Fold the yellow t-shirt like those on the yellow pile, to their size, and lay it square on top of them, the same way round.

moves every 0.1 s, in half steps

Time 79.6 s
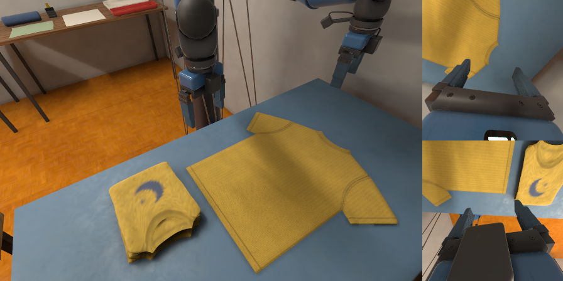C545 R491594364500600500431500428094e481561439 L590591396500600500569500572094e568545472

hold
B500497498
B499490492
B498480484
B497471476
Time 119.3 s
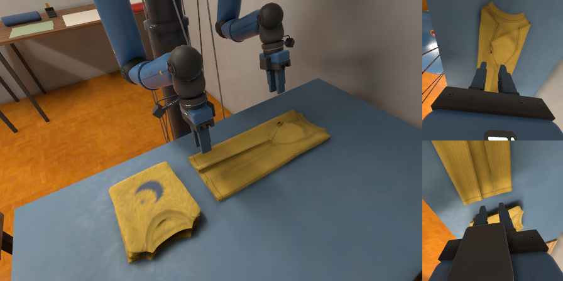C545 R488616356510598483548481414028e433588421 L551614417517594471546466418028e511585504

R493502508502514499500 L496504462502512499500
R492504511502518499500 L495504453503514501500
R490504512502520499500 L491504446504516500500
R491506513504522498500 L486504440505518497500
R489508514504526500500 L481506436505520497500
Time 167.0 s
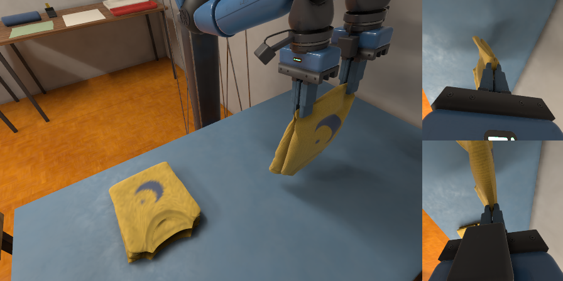C545 R543578342509598485552482416007e489546409 L574578361509598485552482416007e558541446

L497498499 B500480500
B500473500
B501466499
B501460499
B501454500
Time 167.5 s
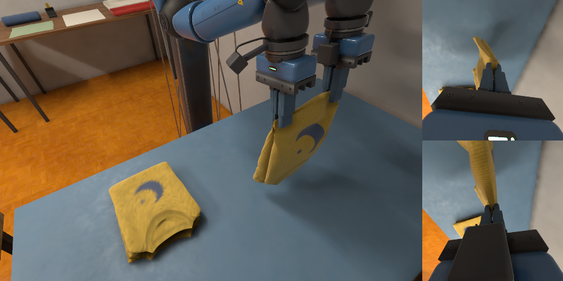C545 R529578333509598485552482416007e475546401 L560578353509598485552482416007e545541438

B500450500
B500446500
B501444499
B501441499
B500440499
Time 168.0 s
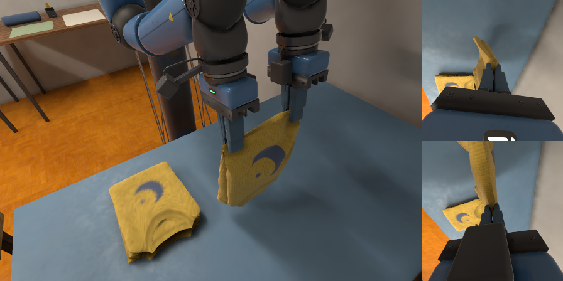C545 R504578318509598485551482416007e450546385 L535578337509598485552482416007e519541422

B500439500
B501441500
B501443500
B501445499
B501449499
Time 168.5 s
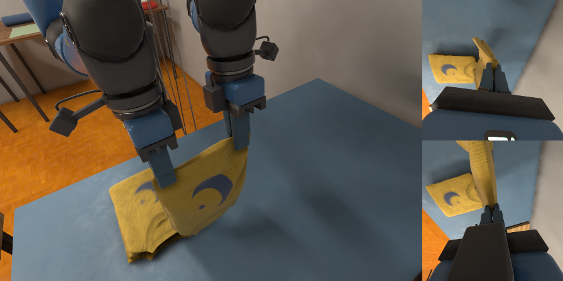C545 R476578300510598485551482416007e422546368 L507578320510598485552482416007e492541405

B501454499
B500460500
B500465500
B500471500
B500479500
